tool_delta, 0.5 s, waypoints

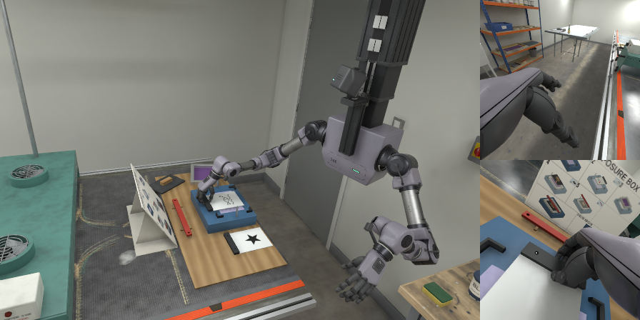R -108 1003 1498, 9 99 -5, -92 7 -39, 22, tips 15 30 124, 22 67 126, 5 68 125, -11 40 61, -27 37 55. L 391 787 778, -57 79 23, 36 -1 93, 96, tips 15 12 123, 26 -105 124, 5 -106 125, -16 -106 122, -40 -102 103. Base. Camera 1095, 3 44 90, 100 -7 0

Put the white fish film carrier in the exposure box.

R500501507500500500485t504528489i499486496m500488495r500500500l500500500 L500500500t500500500i500500500m500500500 B500500500
